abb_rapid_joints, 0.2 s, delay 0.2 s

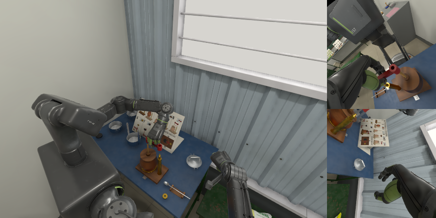R joints 89 71 -90 104 98 -37 -49, 543 -281 282, 50 -6 -87, 35 93 13, 40, tips 15 19 124, 24 74 126, 6 74 125, -10 40 66, -22 39 59. L joints 86 20 -82 82 124 -105 -100, 398 57 274, -2 -1 -100, 98 21 -2, 8, tips 15 -34 124, 24 -57 125, 7 -58 126, -11 -42 56, -22 -41 51. Torso joints 457. Base. Camera 6 -424 961, 56 59 -58, 73 -68 2
T_ROB_R: MoveAbsJ [88.5,71.1,-89.8,104.1,98.1,-37.1,-49.1], vmax, fine, tool0;
T_ROB_R: g_MoveTo 39.8;
T_ROB_R: Set_thumb [14.9,19.3,124.3];
T_ROB_R: Set_index [24.0,74.1,125.6];
T_ROB_R: Set_middle [6.5,74.0,125.2];
T_ROB_R: Set_ring [-9.8,39.8,66.4];
T_ROB_R: Set_little [-21.6,39.3,59.1];
T_ROB_L: MoveAbsJ [86.5,20.5,-82.0,81.6,123.5,-105.3,-100.3], vmax, fine, tool0;
T_ROB_L: g_MoveTo 8.3;
T_ROB_L: Set_thumb [14.7,-34.5,123.9];
T_ROB_L: Set_index [23.6,-57.5,125.0];
T_ROB_L: Set_middle [7.2,-58.1,125.6];
T_ROB_L: Set_ring [-10.5,-42.5,56.1];
T_ROB_L: Set_little [-21.9,-41.5,51.3];
Set_torso [456.5];
Set_base [0.0,0.0,0.0];

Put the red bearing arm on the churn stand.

T_ROB_R: g_MoveTo 40.2;
T_ROB_R: Set_thumb [15.2,19.0,123.9];
T_ROB_R: Set_ring [-9.9,39.8,66.5];
T_ROB_R: Set_little [-21.4,39.3,59.1];
T_ROB_L: MoveAbsJ [87.3,20.0,-84.7,81.1,124.0,-104.7,-103.3], vmax, fine, tool0;
T_ROB_L: g_MoveTo 0.0;
T_ROB_L: Set_thumb [16.9,-57.9,114.4];
T_ROB_L: Set_index [21.3,-45.5,120.2];
T_ROB_L: Set_middle [5.4,-46.4,119.2];
T_ROB_L: Set_ring [-10.7,-42.7,55.8];
T_ROB_L: Set_little [-21.1,-40.6,52.0];
Set_base [0.1,0.0,0.0];
